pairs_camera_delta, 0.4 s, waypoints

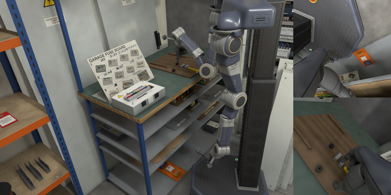R 230 -278 1720, 2 86 52, 35 -49 80, 36, tips 15 12 124, 15 82 126, 6 43 74, -10 40 66, -21 39 59. L 344 372 1503, -55 2 84, -58 -73 -36, 96, tips 15 12 123, 21 -106 124, 4 -106 125, -13 -107 122, -28 -104 102. Base. Camera 1616, -10 -86 -50

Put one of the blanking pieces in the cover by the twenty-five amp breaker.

R: position x=+58 y=-14 z=+61 rotation rx=+2.3 ry=+9.9 rz=+6.4 grip=+1 thumb thumb_x=+0 thumb_y=+0 thumb_z=+0 index index_x=+0 index_y=+0 index_z=+0 middle middle_x=+0 middle_y=+0 middle_z=+0 ring ring_x=+0 ring_y=+0 ring_z=+0 little little_x=+0 little_y=+0 little_z=+0 | L: position x=+0 y=+0 z=+0 | base forward=+0 left=+0 turn_left=+0.0
